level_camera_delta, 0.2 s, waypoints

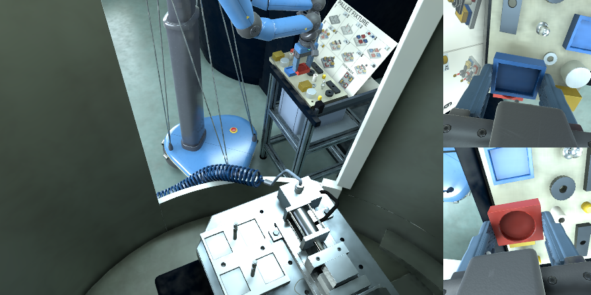R 369 1009 1308, 0 100 0, 92 0 40, 62. L 418 1008 1465, 0 100 0, -92 0 -39, 61. Base. Camera 1252, 0 78 63, 100 0 0

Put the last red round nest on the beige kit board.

R500530500500500500488 L500531500500500500487 B500500500
